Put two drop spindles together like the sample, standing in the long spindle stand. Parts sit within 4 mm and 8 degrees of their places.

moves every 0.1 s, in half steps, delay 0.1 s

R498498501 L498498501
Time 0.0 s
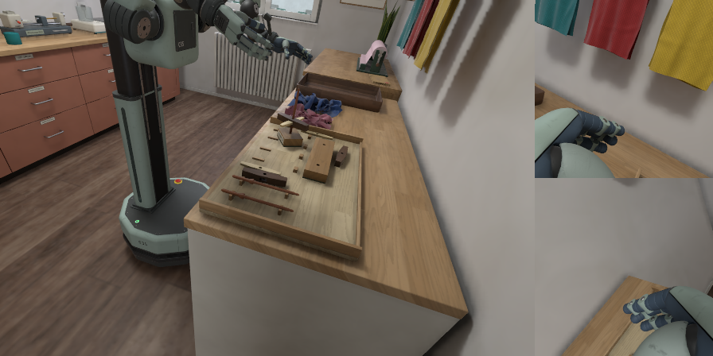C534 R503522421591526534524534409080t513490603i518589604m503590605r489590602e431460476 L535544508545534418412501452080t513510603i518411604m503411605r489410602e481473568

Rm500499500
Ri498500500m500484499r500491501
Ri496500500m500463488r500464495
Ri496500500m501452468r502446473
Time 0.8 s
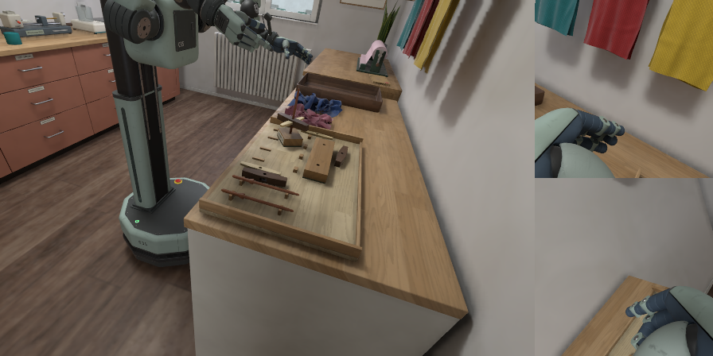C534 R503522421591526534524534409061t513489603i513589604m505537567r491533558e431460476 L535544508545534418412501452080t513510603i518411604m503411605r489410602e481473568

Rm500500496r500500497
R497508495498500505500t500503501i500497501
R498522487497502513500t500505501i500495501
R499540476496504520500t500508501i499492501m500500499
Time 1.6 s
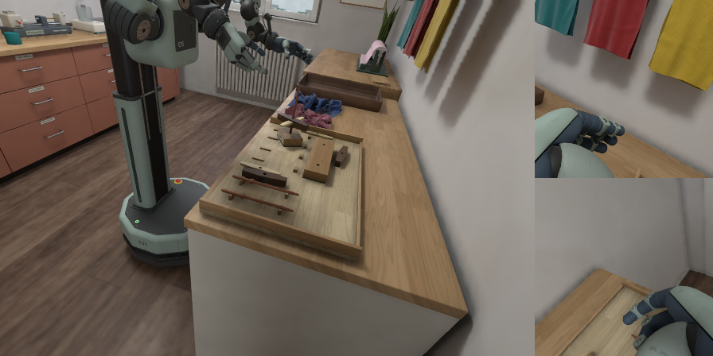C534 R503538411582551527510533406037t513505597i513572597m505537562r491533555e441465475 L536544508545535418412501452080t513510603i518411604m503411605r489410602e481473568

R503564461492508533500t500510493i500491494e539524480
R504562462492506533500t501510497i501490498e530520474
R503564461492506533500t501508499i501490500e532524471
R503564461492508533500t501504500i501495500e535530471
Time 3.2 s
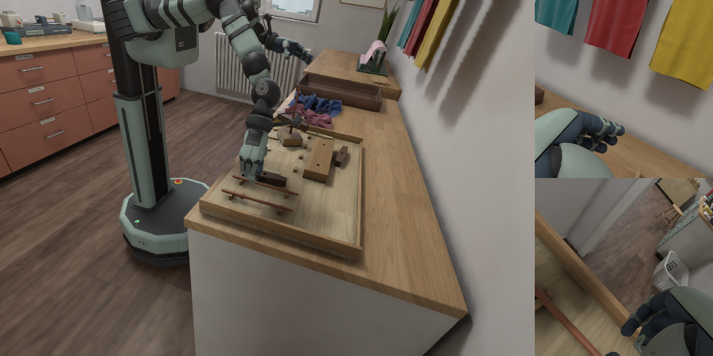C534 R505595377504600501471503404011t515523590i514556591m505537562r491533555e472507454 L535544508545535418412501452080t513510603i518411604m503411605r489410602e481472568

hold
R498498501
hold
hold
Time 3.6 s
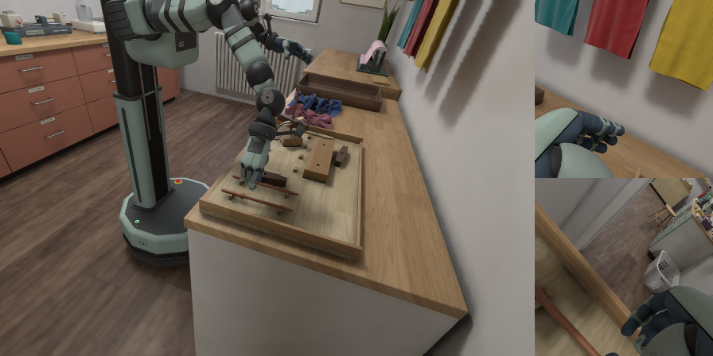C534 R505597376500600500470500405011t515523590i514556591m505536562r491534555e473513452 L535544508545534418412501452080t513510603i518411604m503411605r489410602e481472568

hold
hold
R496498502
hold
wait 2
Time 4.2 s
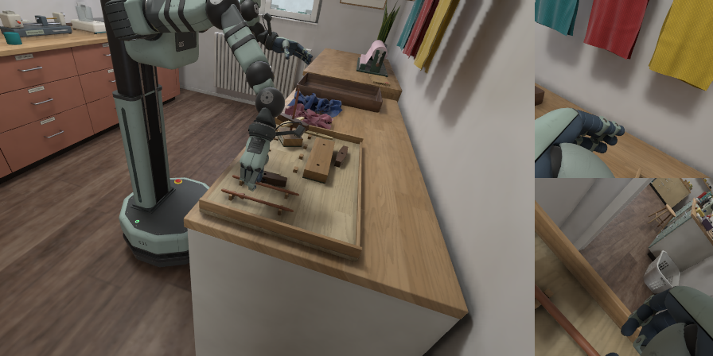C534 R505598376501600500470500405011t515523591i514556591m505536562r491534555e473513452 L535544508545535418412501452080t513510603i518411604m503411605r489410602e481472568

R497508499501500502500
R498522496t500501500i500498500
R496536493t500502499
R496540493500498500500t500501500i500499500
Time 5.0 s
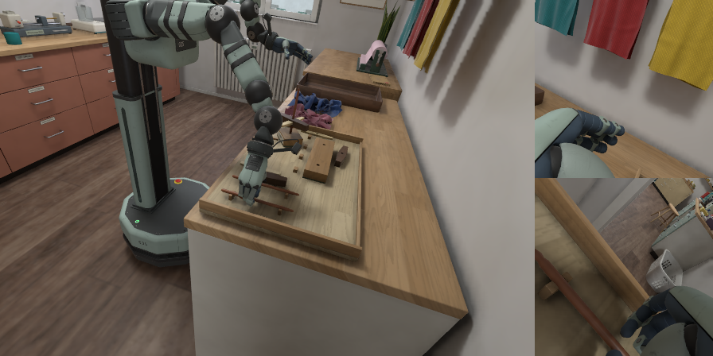C534 R505609374499600500470500404006t515526590i515553590m505536562r491534555e474521449 L535544508545535418412501452080t513510603i518411604m503411605r489410602e481472568

Rt500499501i500502501m500500501r500500501
Rt500499501i500501501
hold
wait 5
R499494503
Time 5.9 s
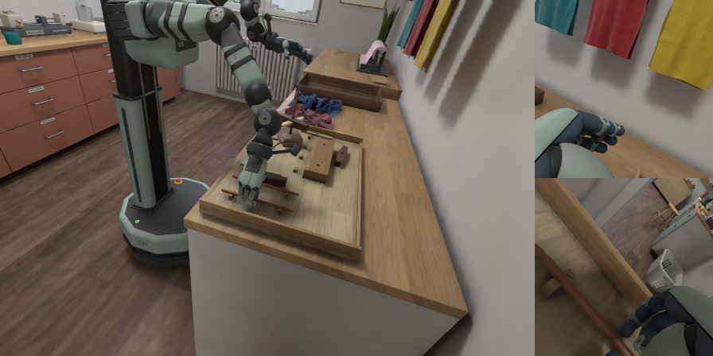C534 R505609374499600500470500405008t514525591i515554592m505536563r492534555e474522448 L535544508545535418412501452080t513510603i518411604m503411605r489410602e481472568

R500492504t500502500i500498500
Rt500505500i500495500
R496496502i500495500
Ri501495500
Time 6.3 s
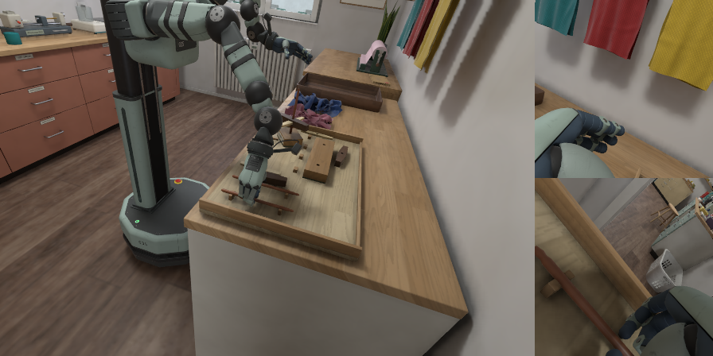C534 R505609374499600500470500405004t515527591i515552592m505536563r492534555e474521449 L535544508545535418412501452080t513510603i518411604m503411605r489410602e481472568

Ri501495500
Rt500501500i501495500
Rt500502500i500495500
Rt500504500i500500499
Rt500501499i500498498m500500499
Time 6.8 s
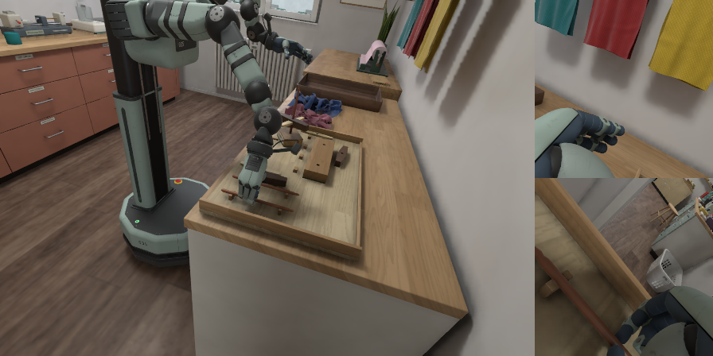C534 R505608374499600500470500405000t515530591i515546593m505536563r492534555e474521449 L535544508545535418412501452080t513510603i518411604m503411605r489410602e481472568

Ri500497498m500500498r500500498
Rt500501498
Rm500500497r500500498
Rr500501498
hold
Rm500500499
hold
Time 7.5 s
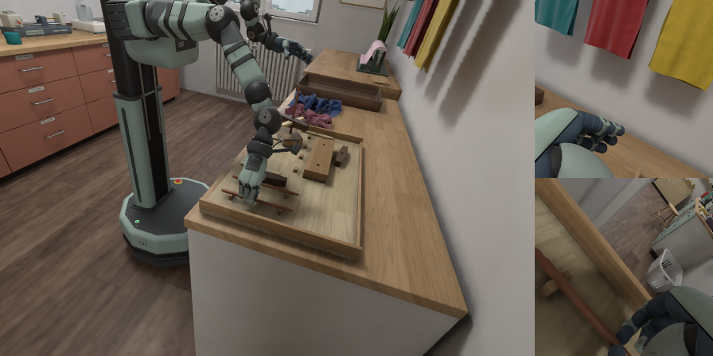C534 R505609374499600500470500405000t514530590i515546592m505536559r492535552e474521449 L535544508545535418412501452080t513510603i518411604m503411605r489410602e481472568

R499492503
R499482503
R500460504
R502442508499498498500
R517442530504494489500e498456528
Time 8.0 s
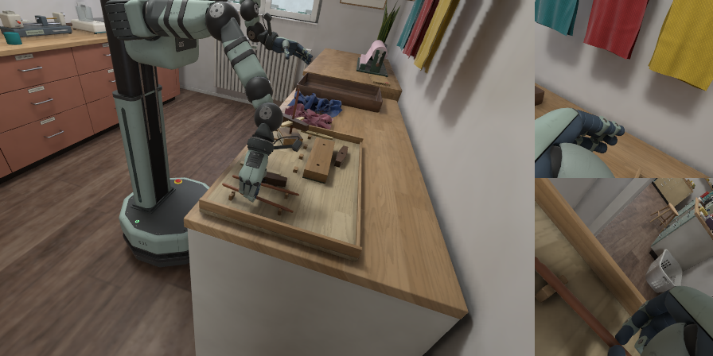C534 R505605374499600500470500405000t514530590i516546592m506536559r492535552e473518449 L535544508545535418412501452080t513510603i518411604m503411605r489410602e481472568

R534452555505490479500
R546464571506486472500
R554472578507484470500
R555478580507484470500
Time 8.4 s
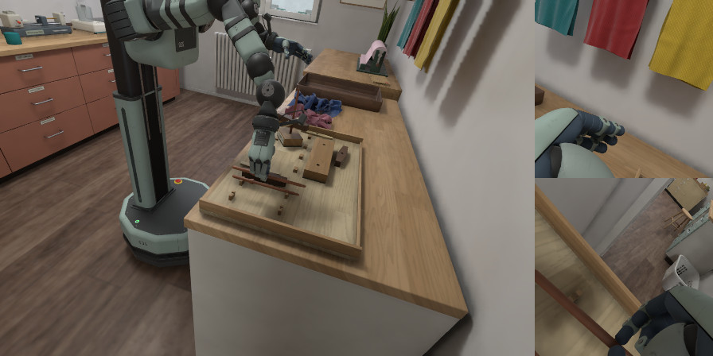C534 R514594386516599505479508402000t514530590i516546592m506536559r492535552e472505459 L535544508545534418412501452080t513510603i518411604m503411605r489410602e481472568

R554478578507484470500
R554478578508484467500
R554480578508484467500e487468506
R555480580509484469500e486470494
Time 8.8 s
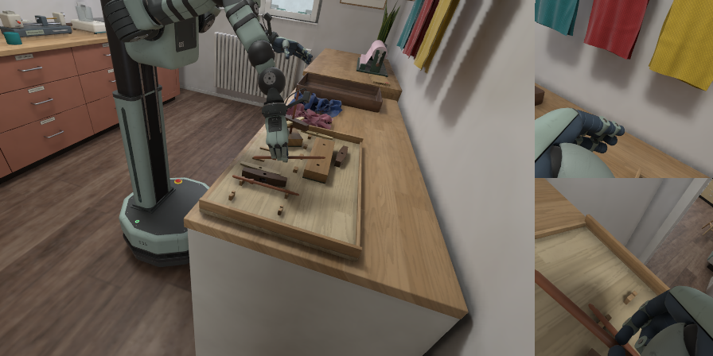C534 R526590401535593512492515402000t514530590i516546592m506536559r492535552e471499465 L535544508545534418412501452080t513510603i518411604m503411605r489410602e481472568

R555478575507484470500e488476488
R555480575506482468500
R553480574508482467500
R545484567509484469500e498500492
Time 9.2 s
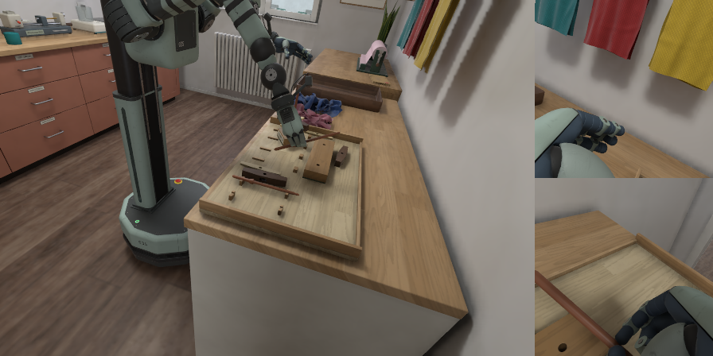C534 R542585420556579524511521403000t514530590i516546592m506536559r492535552e468493465 L535544508545535418412501452080t513510603i518411604m503411605r489410602e481472568

R536488558507484470500e500502482
R530490547507484470500
R527492545508484467500
R522494540508484467500
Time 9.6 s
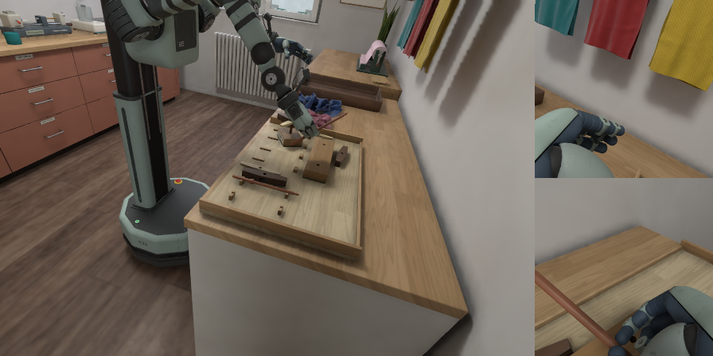C534 R551582433569563535528522406000t514530590i516546592m506536559r492535552e468494462 L535544508545534418412501452080t513510603i518411604m503411605r489410602e481472568

R521494539509484469500
R520494537509482469500
R519494533508482467500
R516496532508484467500
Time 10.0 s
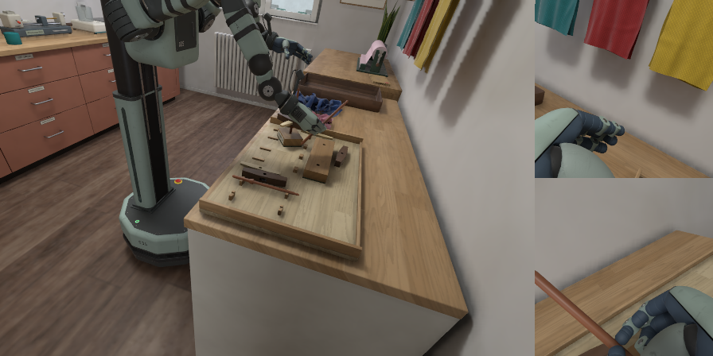C534 R556580440576546546542519411000t514530590i516546592m506536559r492535552e470498460 L535544508545535418412501452080t513510603i518411604m503411605r489410602e481472568

R516496532509484469500
R518496531508484467500
R517496530508484467500
R517496530509484469500
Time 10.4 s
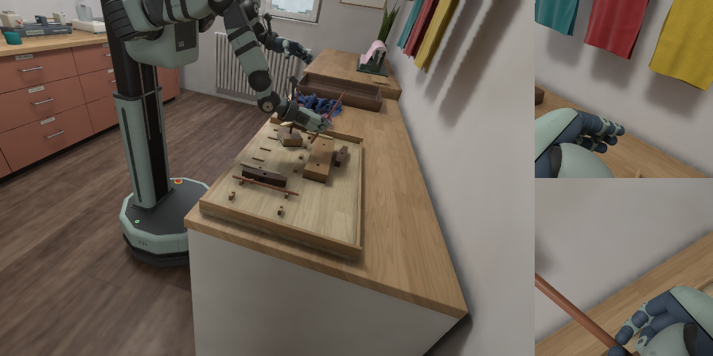C534 R560579447579524557556511418000t514530590i516546592m506536559r492535552e473507457 L535544508545535418412501452080t513510603i518411604m503411605r489410602e481472568

R517496530507484470500
R513498527507488474500
R509498522505490479500
hold
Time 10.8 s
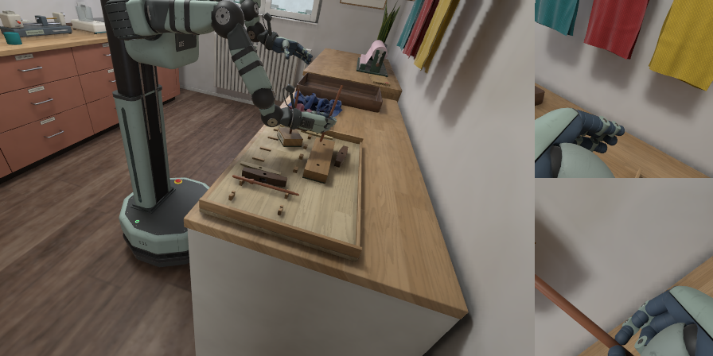C534 R564578454575504566566502425000t514530590i516546592m506536559r492535552e475520457 L535544508545535418412501452080t513510603i518411604m503411605r489410602e481472568

hold
hold
hold
R498498501
hold
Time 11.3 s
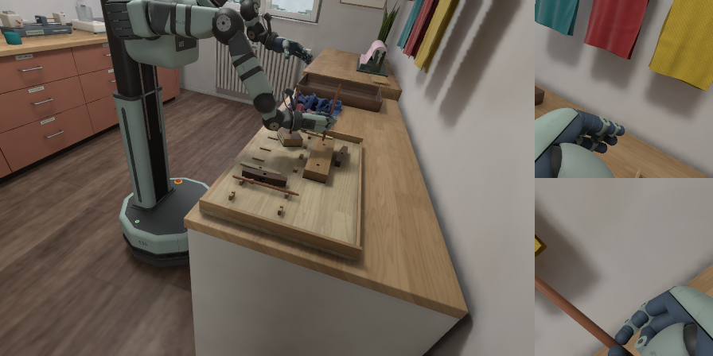C534 R565578455573500568568499427000t514530590i516546592m506536559r492535552e476522457 L535544508545534418412501452080t513510603i518411604m503411605r489410602e481472568

R499500498504500496500
R500508496515500490500
R502514495521498488500
R502514495522498487500
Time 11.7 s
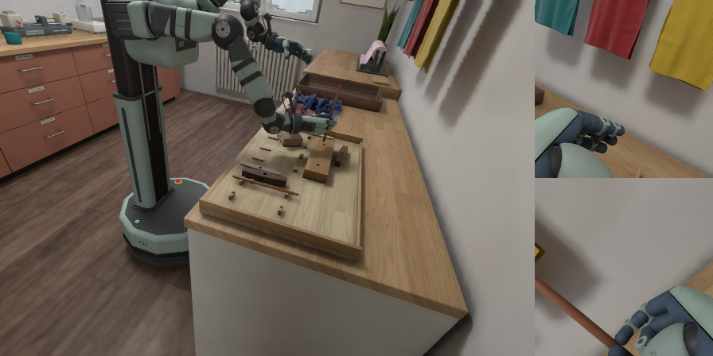C534 R565579455573492568568501427000t514530590i516546592m506536559r492535552e476526456 L535544508545534418412501452080t513510603i518411604m503411605r489410602e481472568

R500510496517500489500
R497504499509500496500
hold
hold
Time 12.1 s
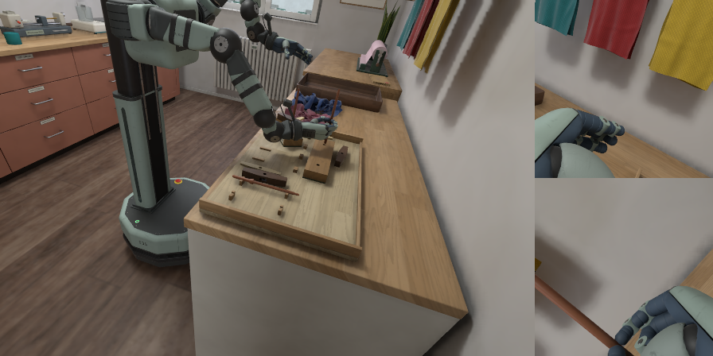C534 R565581454572481567569505428000t514530590i516546592m506536559r492535552e475534454 L535544508545535418412501452080t513510603i518411604m503411605r489410602e481472568

hold
hold
R497502499
R496504500
R496508502
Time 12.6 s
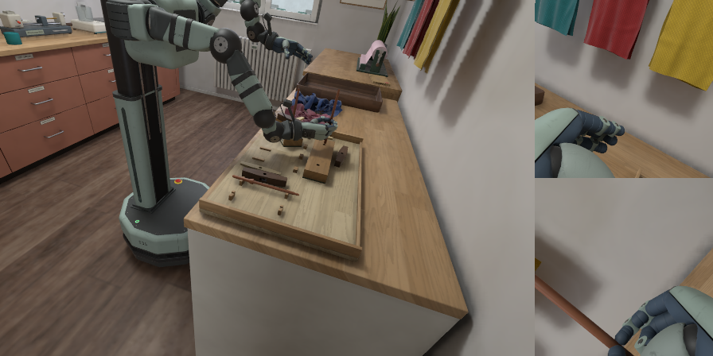C534 R565581454572481567569505428000t514530590i516546592m506536559r492535552e475534454 L535544508545534418412501452080t513510603i518411604m503411605r489410602e481472568

R496508502
R496510502
R497510499
R497508499499500503500
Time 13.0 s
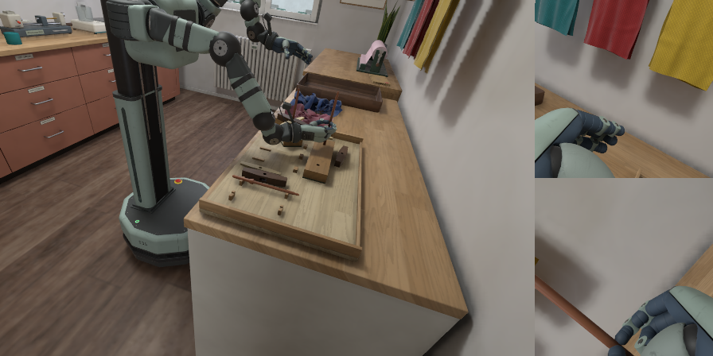C534 R565584454572481567569505428000t514530590i516546592m506536559r492535552e475536453 L535544508545535418412501452080t513510603i518411604m503411605r489410602e481472568

R498508501496502504500
R496508502495500507500
R496508502493500508500
R498506501493500508500
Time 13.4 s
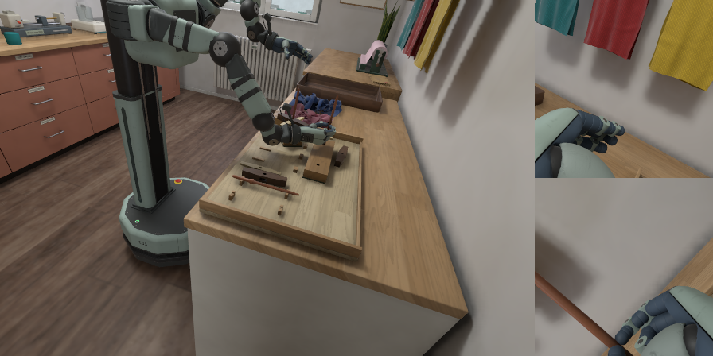C534 R565586454573487567568505427000t514530590i516546592m506536559r492535552e475536454 L535544508545534418412501452080t513510603i518411604m503411605r489410602e481472568

R498506501493500508500
R496508502492500506500
R496506502492500506500
R498504501494500505500
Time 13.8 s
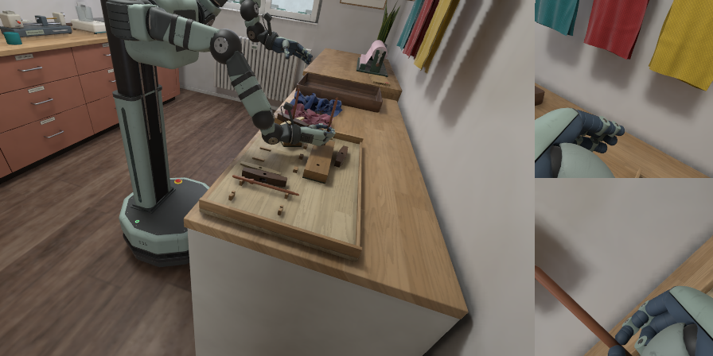C534 R565588454573495568568505427000t514530590i516546592m506536559r492535552e475534454 L535544508545535418412501452080t513510603i518411604m503411605r489410602e481472568

R498502501497500504500
hold
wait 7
Rt500501500i500498499
Rt500501500i500499500
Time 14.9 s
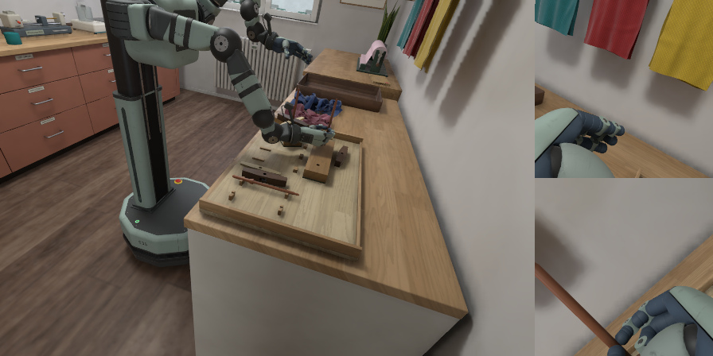C534 R565589454573497568568505427000t515530590i516546592m506536559r492535552e475534454 L535544508545534418412501452080t513510603i518411604m503411605r489410602e481472568

Rt500499500i500501500
hold
Rt500498500i500502500
Rt500496500i499506500m500500501r500500501
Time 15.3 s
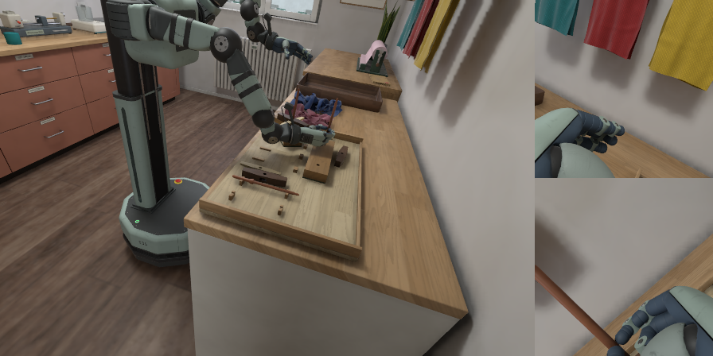C534 R565589454573497568568505427000t515529590i516546592m506536559r492535552e475534454 L535544508545535418412501452080t513510603i518411604m503411605r489410602e481472568

Rt500495500i499507499m500500502r500499502
Rt500497500r500499503
Rt500499500i500503500m500500502
Rm500500502
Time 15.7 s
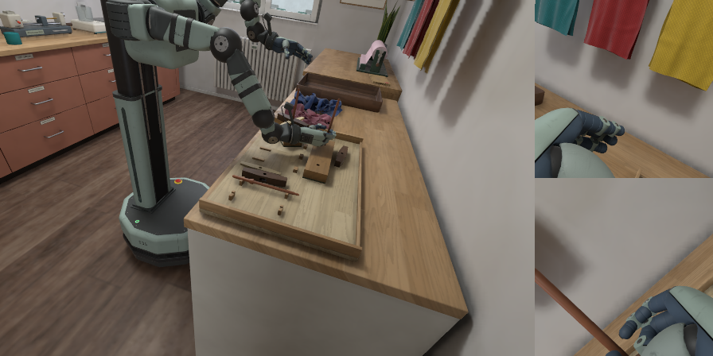C534 R565589454573497568568505427007t515525590i515553591m506536560r492534555e475534454 L535544508545534418412501452080t513510603i518411604m503411605r489410602e481472568

R495496498t500497500i500504500
R489496492i499504500
R482490487
R474474479t500498500
R472448480
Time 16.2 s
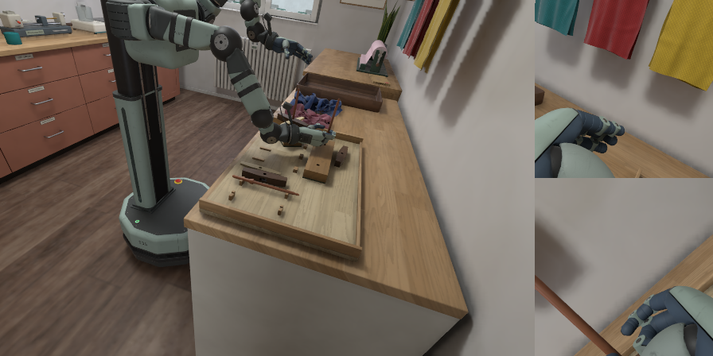C534 R563588452573496568568505427012t514522590i514557592m506536562r492534555e475532454 L535544508545534418412501452080t513510603i518411604m503411605r489410602e481472568

R479418490498498501500
R486398498496496502500
R487392502496496500500
R487392502496498500500
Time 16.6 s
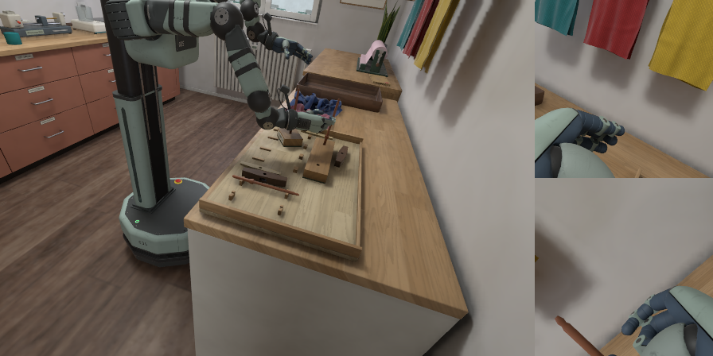C534 R559572449573498569569505427013t514521590i514557592m506536562r492534555e475517456 L535544508545534418412501452080t513510603i518411604m503411605r489410602e481472568

R489392501496498502500e478416524
R485394501495496503500
R472396503491494504500e466422517
R457406503487490509500e458424505
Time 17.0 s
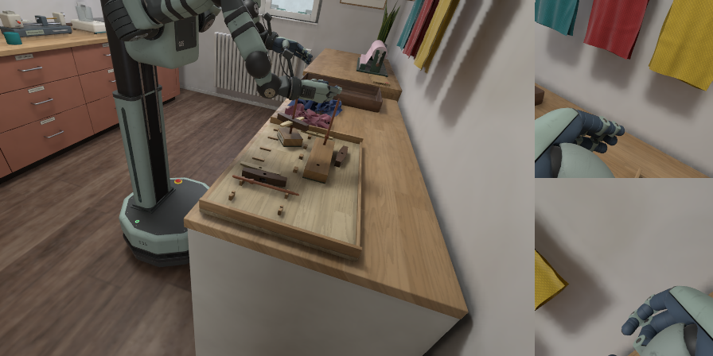C534 R557549450571501570570504429013t514521590i514557592m506536562r492534555e470498461 L535544508545534418412501453080t513510603i518411604m503411605r489410602e481472568

R439424503479486512500e457432508
R427444505473482513500e454438498
R421464508471480514500e452444484
R421482508472480516500e449448474
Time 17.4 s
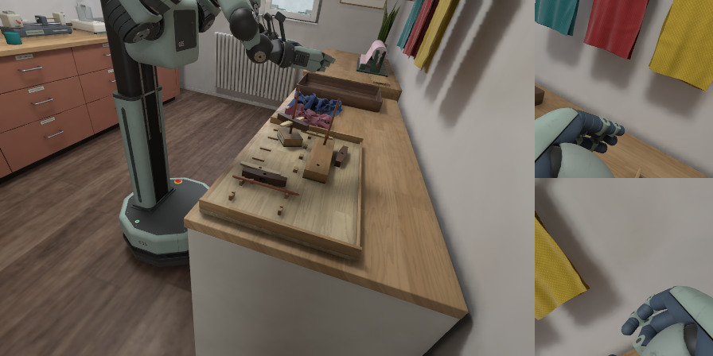C534 R545533451564517575576500435013t514521590i514558592m506536562r492534555e460482463 L535544508545534418412501453080t513510603i518411604m503411605r489410602e481472568

R421500508472480516500e452458475
R423520507472480516500e462470477
R428544507472480516500e474484475
R435566508476482514500
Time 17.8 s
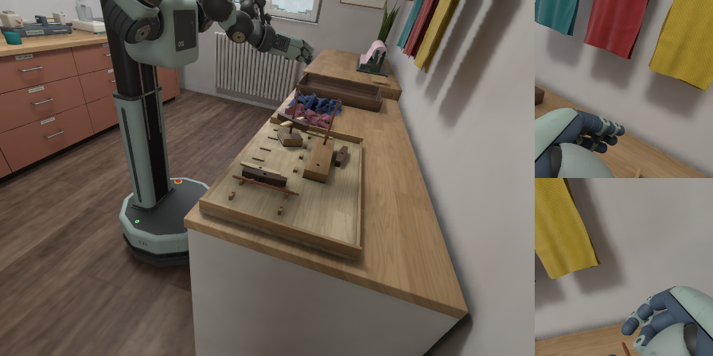C534 R528533453550539577585498447013t514521590i514558592m506536562r492534555e449472459 L535544508545535418412501453080t513510603i518411604m503411605r489410602e481472568

R450584507483486511500e514520466
R462596505487490509500e521532452
R467600505487490506500
R466598503487492506500
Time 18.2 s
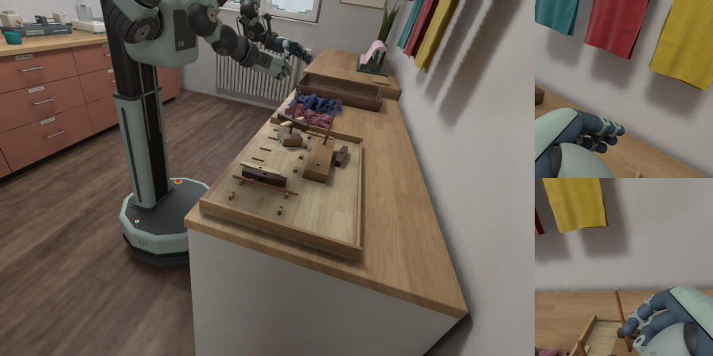C534 R516551455537554575590498456013t514521590i514558592m506536562r492534555e450474451 L535544508545534418412501452080t513510603i518411604m503411605r489410602e481472568

R466598503487492506500
R470588506489492505500
R476572505492494506500
R484548504
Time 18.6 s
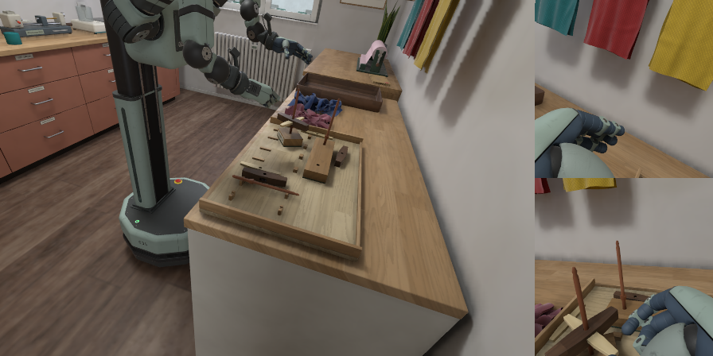C534 R509573455530562573593499462013t514521590i514558592m506536562r492534555e457486443 L535544508545535418412501452080t513510603i518411604m503411605r489410602e481472568

R492522502496498502500
hold
hold
hold
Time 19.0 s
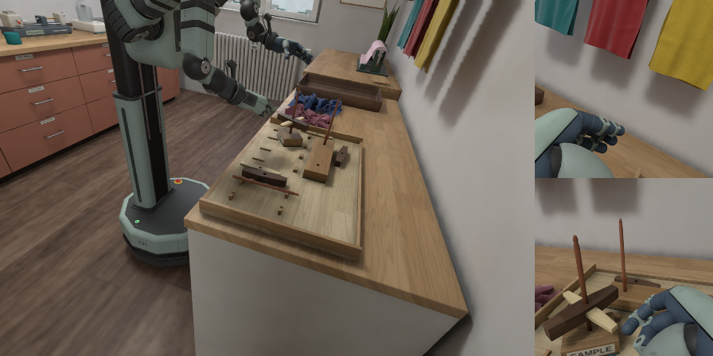C534 R507579455528564571593500464013t514521590i514558592m506536562r492534555e460490441 L535544508545535418412501452080t513510603i518411604m503411605r489410602e481472568

B503497492
B509490478
B516482462
B521475448
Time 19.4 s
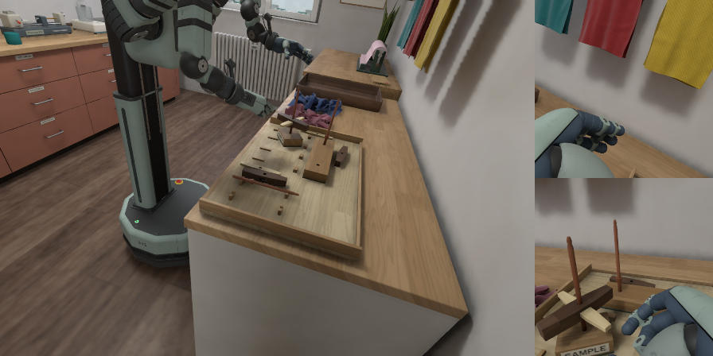C534 R506579452530565570592499461013t514521590i514558592m506536562r492534555e458490438 L535543504542534416411501455080t513510603i518411604m503411605r489410602e483472564

B524470438
B526467432
B527467431
B525470436
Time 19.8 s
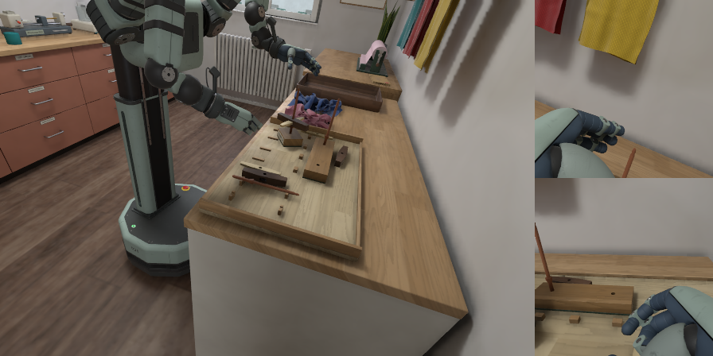C534 R497580418542564564584500446013t514521590i514558592m506536562r492534555e447490414 L536544463527535410404501472080t513510603i518411604m503411605r489410602e494473533

B522474444
B517480457
R499496507 B511487472
B504495488
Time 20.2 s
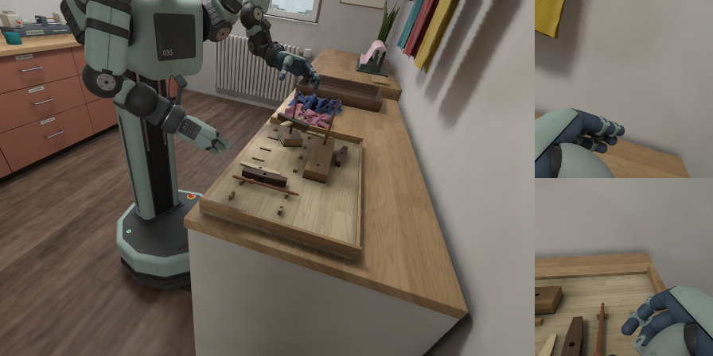C534 R483580389552564556574500432013t514521590i514558592m506536562r492534555e433490394 L528544427511535407401501488080t513510603i518411604m503411605r489410602e500472504

hold
hold
hold
hold
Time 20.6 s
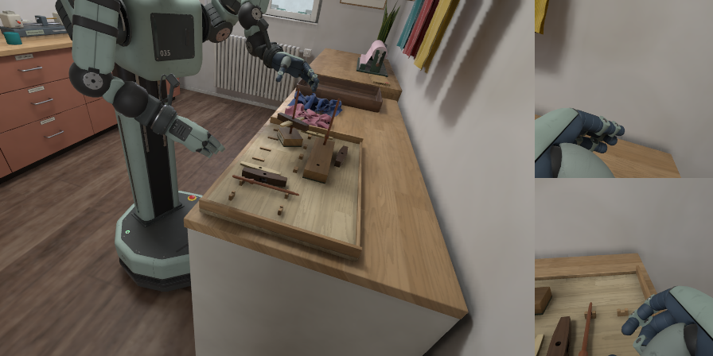C534 R481579387553565555572499431013t514521590i514558592m506536562r492534555e431490392 L527543425510534406400501490080t513510603i518411604m503411605r489410602e500472500

hold
hold
hold
hold
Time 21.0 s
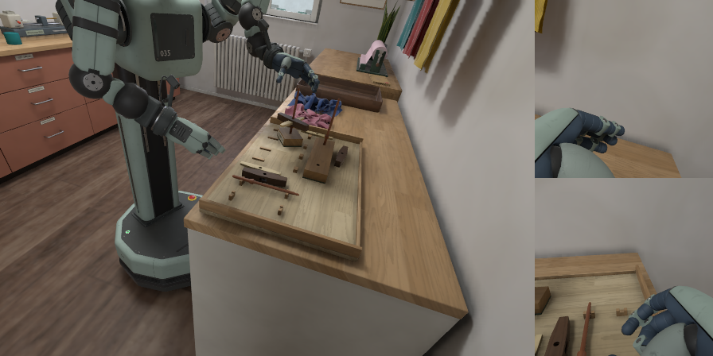C534 R481579386553564555572500431013t514521590i514558592m506536562r492534555e431490392 L527544424509535407400501490080t513510603i518411604m503411605r489410602e500472500

hold
hold
Lr500501500
Li501500500m501500500r500517501
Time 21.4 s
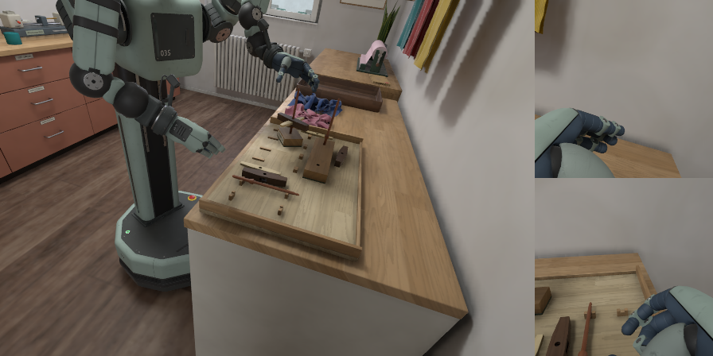C534 R481579386553564555572500431013t514521590i514558592m506536562r492534555e431490392 L527544424509535407400501490080t513510603i518411604m503411605r489410602e500472500

Li502500500r501544490
Lm502500500r502554465
Lr502539456
hold
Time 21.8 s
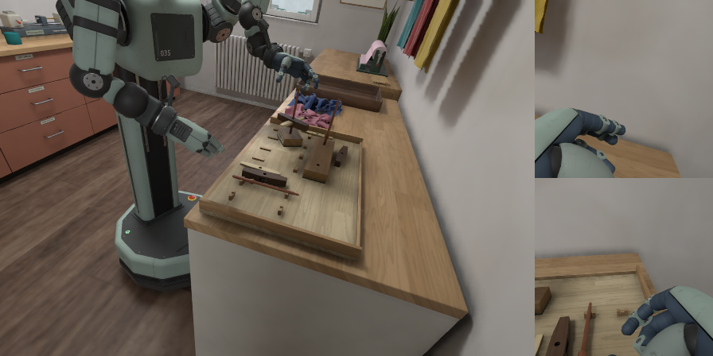C534 R481579386553564555572500431013t514521590i514558592m506536562r492534555e431490392 L527544424509535407400501490080t513510603i519411604m504411605r490452593e500472500

hold
Lr500500495
L498500501t500499500i500504501m500502500r500499496
L495504494503508496500t500495501i500505501m500505500
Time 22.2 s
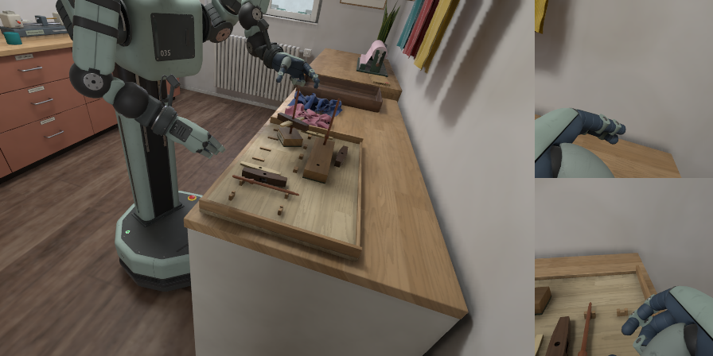C534 R481579386553564555572500431013t514521590i514558592m506536562r492534555e431490392 L527544424509535407400501490080t513511603i520411604m505411605r492467559e500472500

L490510485507516492500t500494501i500506501m500506500
L488514479510522488500t500492501i500507500m500508500
L484518472512526488500t500491500i500509500m500510500
L482518469513530485500t500489500i500510500m500511500
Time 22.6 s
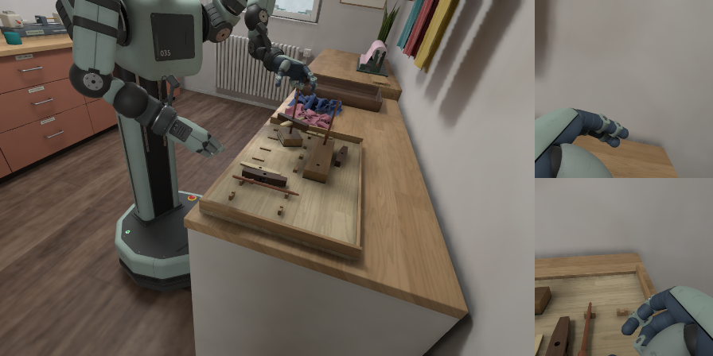C534 R481579386553564555572500431013t514521590i514558592m506536562r492534555e431490392 L525546421502539408400506501074t513504604i520418606m505417605r492466556e504474503

L481518467514532484500t500489500i500511500m500511500
L481518467514532484500t500489500i500511500m500511500
L481518467513532485500t500488500i500511500m500511500
L481518467513532485500t500495500i500501500m500502500
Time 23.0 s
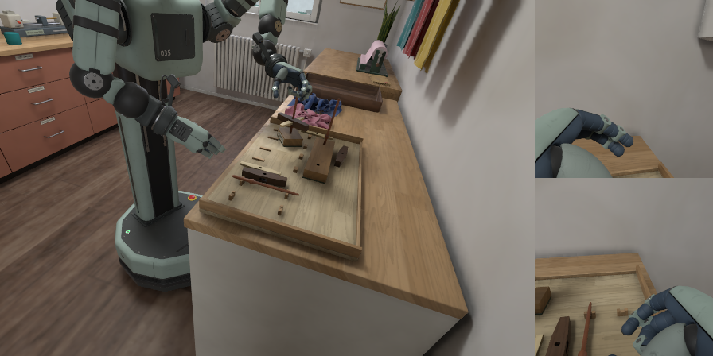C534 R481579386553564555572500431013t514521590i514558592m506536562r492534555e431490392 L521551413487548413404516523048t513492604i520431605m505430605r492466556e508478503

L482520469514532484500t501486498i500505499m500506499r500500498
L483520470514532484500t500501500i500502500m500502500r501500500
L487522473513530485500t500499500m500504500r500500501
L488522475513530485500t500494499i500504499m500504499r500499500
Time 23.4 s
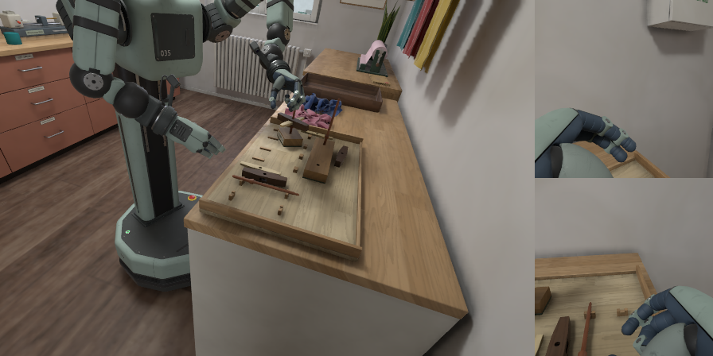C534 R481579386553564555572500431013t514521590i514558592m506536562r492534555e431490392 L517556406474559424415523547030t513481604i520438605m505437605r492466555e509481499

L488524477513530485500t499500500i500501500m500501500r499500500
L492526479513530485500t500501500
L494528483513530485500i500498501
L497528486514530484500
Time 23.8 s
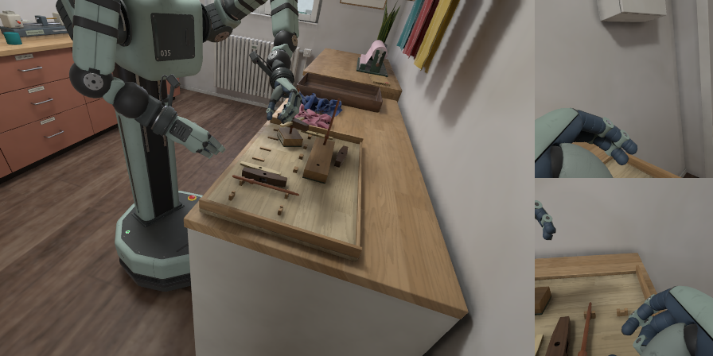C534 R481579386553564555572500431013t514521590i514558592m506536562r492534555e431490392 L515563401465571439433527569030t513482604i520439605m505439605r491466555e509486492

L498528487514530484500
L499530489513530485500
L501532493513530485500
L502534495513530485500
